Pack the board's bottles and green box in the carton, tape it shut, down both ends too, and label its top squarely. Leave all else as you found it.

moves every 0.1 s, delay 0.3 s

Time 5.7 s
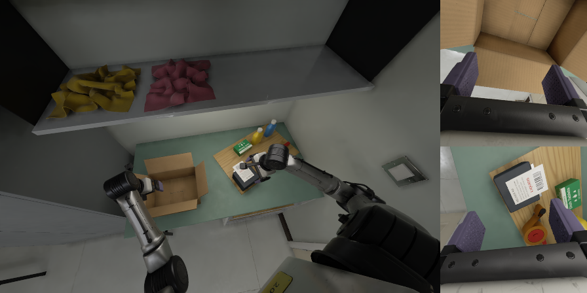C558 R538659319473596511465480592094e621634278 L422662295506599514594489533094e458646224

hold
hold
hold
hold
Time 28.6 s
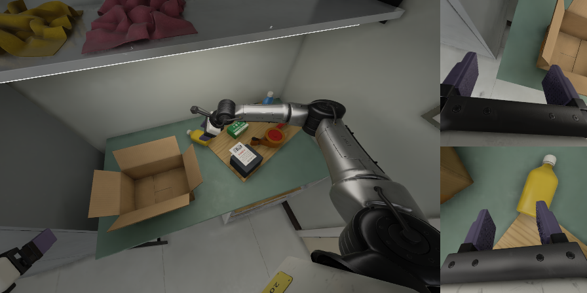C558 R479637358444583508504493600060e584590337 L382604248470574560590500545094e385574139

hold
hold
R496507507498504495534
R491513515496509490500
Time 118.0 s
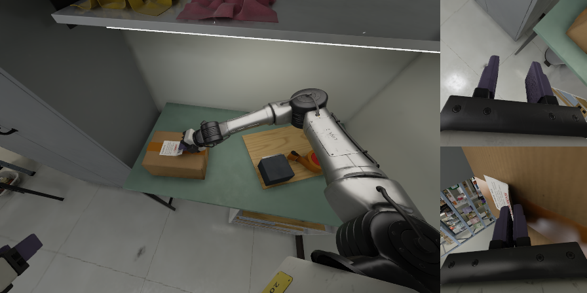C558 R456637338423564507564577494014e569582340 L382603248470574560590500544040e385568139

hold
hold
R508497499e507495500
R515494499500500500484e514492500
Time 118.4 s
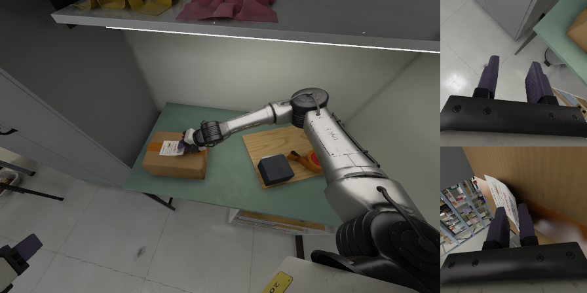C558 R456636338424564507564577494017e569582340 L382603248470574560590500544040e385568139

R511491500
R501492500
R490501500
R486513501
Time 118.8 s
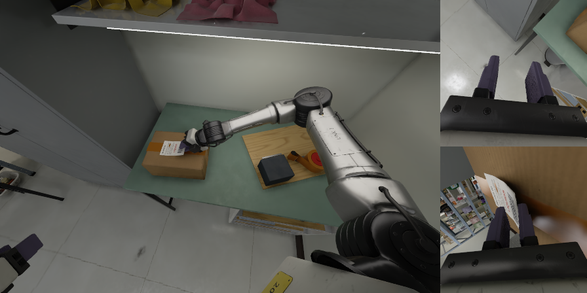C558 R460635338424564507564577494017e573580340 L382604248470574560590500544040e385568139

R490517501
R496514500
R500509500
R500503501
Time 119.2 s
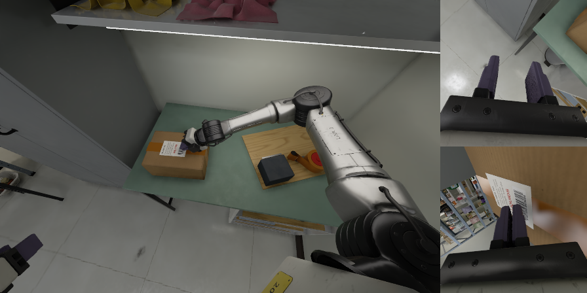C558 R456637338424564507564577494000e569582340 L382604248470574560590500544040e385568139

R496497501
R489491502e488491502
R479491502e479491502
R474497502
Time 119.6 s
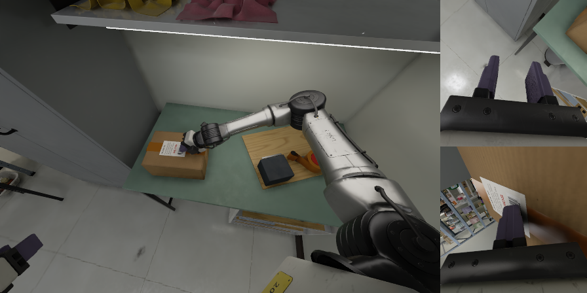C558 R456639338423564507563577494000e569584340 L382604248470574560590500544040e385568139

R482507501
R493511501
R500509501
R500502500
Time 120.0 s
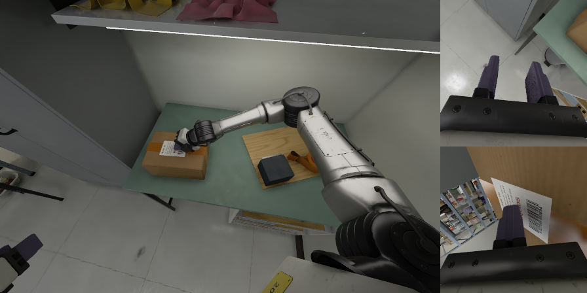C558 R447637339423564507564577494000e560582340 L382604248470574560590500544040e385568139

R495497501
R489491501
R479491502e479491500
R475497503
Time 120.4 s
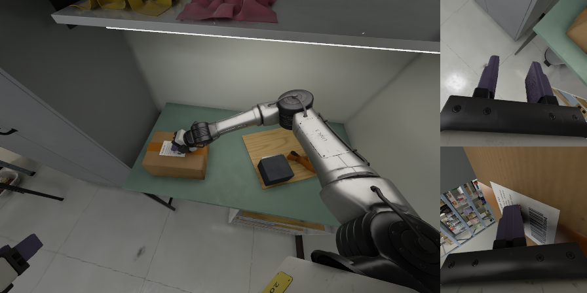C558 R446639339423564507563577494000e559584340 L382604248470574560590500544040e385568139

R482506501
R493512500
R500510500
hold
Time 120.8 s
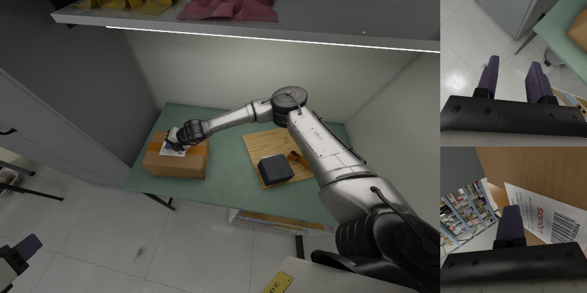C558 R438637340423564507564577494000e550581340 L382603248470574560590500544040e385568139

hold
hold
R500493500500500499540
R502482500500500499540e502486502
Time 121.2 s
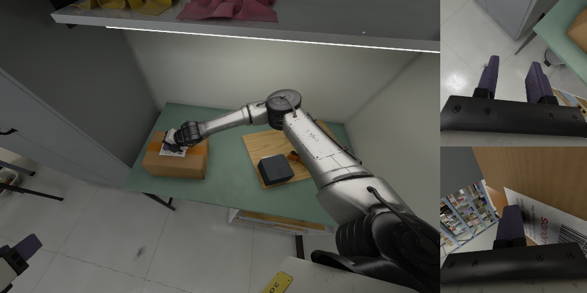C558 R437639340423564507563577494000e550583339 L382603248470574560590500544040e385568139

R511469500500500500540e514477505
R523465499500500500540
R540469497500500500540
R551473494500500500540
